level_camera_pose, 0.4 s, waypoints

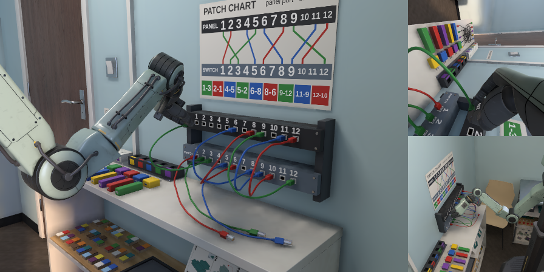R -59 177 1067, 55 63 54, -69 -1 72, 2, tips 19 40 149, 22 69 150, 8 53 77, -14 52 69. Base. Camera 411, 0 20 98, 100 0 0
R485544517555563554431499572002t500500500i500500500m500500500r500500500 B500500500

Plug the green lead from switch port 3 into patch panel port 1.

R486544518555563554431499572000t502506498i501494498r500500499
